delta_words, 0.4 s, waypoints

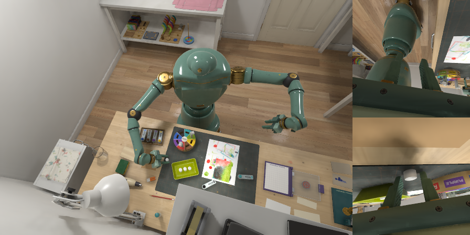R -177 1279 331, 69 71 14, -19 -1 98, 34. L 484 1125 504, -46 82 35, -59 0 -80, 34. Base. Camera 2060, -8 89 46, 100 9 0

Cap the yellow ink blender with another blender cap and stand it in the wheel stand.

R left 1 close 34 L right 0 B500500500
